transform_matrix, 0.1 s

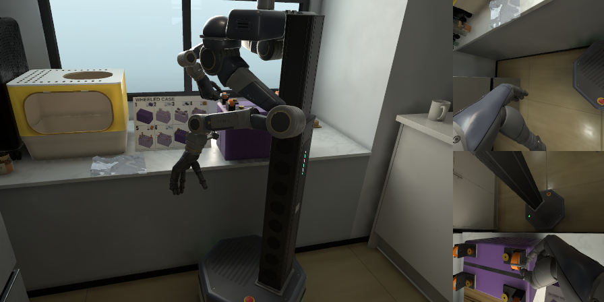R 311 -183 1025, -18 -89 -43, -42 46 -78, 4, tips 15 33 124, 16 59 126, 7 44 67, -10 41 60, -21 40 55. L 128 306 812, -44 26 -86, -90 -4 44, 96, tips 15 12 123, 21 -106 124, 4 -106 125, -13 -107 122, -28 -104 102. Base. Camera -446 1074 1392, 45 -79 -41, -86 -51 3
right matrix: -0.888 -0.422 -0.185 0.311 -0.036 0.463 -0.886 -0.183 0.459 -0.779 -0.426 1.025; gripper: 0.004; thumb: 0.015 0.033 0.124; index: 0.016 0.059 0.126; middle: 0.007 0.044 0.067; ring: -0.010 0.041 0.060; little: -0.021 0.040 0.055
left matrix: -0.081 -0.895 -0.438 0.128 -0.965 -0.039 0.259 0.306 -0.249 0.443 -0.861 0.812; gripper: 0.096; thumb: 0.015 0.012 0.123; index: 0.021 -0.106 0.124; middle: 0.004 -0.106 0.125; ring: -0.013 -0.107 0.122; little: -0.028 -0.104 0.102
base: 0.000 0.000 0.000

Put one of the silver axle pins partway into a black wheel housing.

right matrix: -0.889 -0.422 -0.179 0.338 -0.040 0.461 -0.886 -0.171 0.457 -0.781 -0.427 0.996; gripper: 0.000; thumb: 0.016 0.041 0.122; index: 0.017 0.051 0.123; middle: 0.007 0.044 0.065; ring: -0.010 0.042 0.058; little: -0.021 0.041 0.053
left matrix: -0.081 -0.896 -0.438 0.127 -0.965 -0.040 0.259 0.306 -0.249 0.443 -0.861 0.812
